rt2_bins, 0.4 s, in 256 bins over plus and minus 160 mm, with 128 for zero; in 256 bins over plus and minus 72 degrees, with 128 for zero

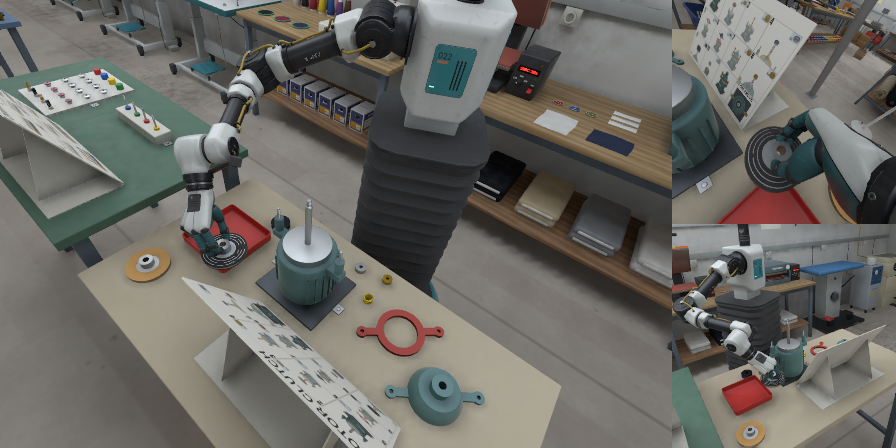R 423 -440 129, -1 33 -94, 100 5 1, 26, tips 15 24 124, 23 65 126, 7 65 126, -10 43 56, -22 42 51. Base. Camera 897 -103 770, -69 -10 -71, -22 97 8

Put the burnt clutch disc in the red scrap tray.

0 74 103 101 128 128 137 226 128 128 128 128 128 128 128 128 128 128 128 128 128 128 128 128 128 128
